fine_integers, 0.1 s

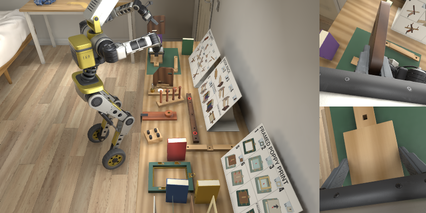R 561 91 18, 29 48 -83, 85 -53 0, 99. L 586 134 287, 67 -23 -71, -34 -94 -1, 14. Base. Camera -423 -1538 1068, 40 65 -65, 85 -53 0
56054,9081,1759,-24094,-13396,-7366,9948,58626,13373,28749,27527,-4820,11373,1388,0,0,0

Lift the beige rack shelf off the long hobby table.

55842,8741,3559,-24092,-13395,-7370,8700,58594,13380,28810,27520,-4818,11390,0,2,-1,0
